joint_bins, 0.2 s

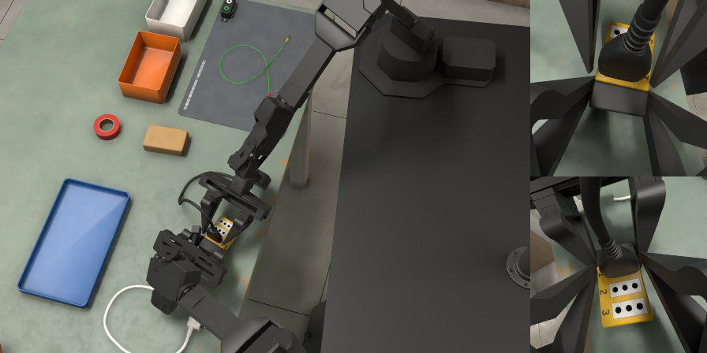R joints 51 34 97 101 11 70, 410 13 45, 34 70 -63, 90 -44 0, 46. L joints 37 47 72 47 62 77, 417 33 21, -29 -59 -76, -89 45 0, 45. Camera 190 592 1423, 9 -46 -88, -99 -14 -3

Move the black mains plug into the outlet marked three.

127 126 129 127 129 128 116 128 128 128 128 128 128 155
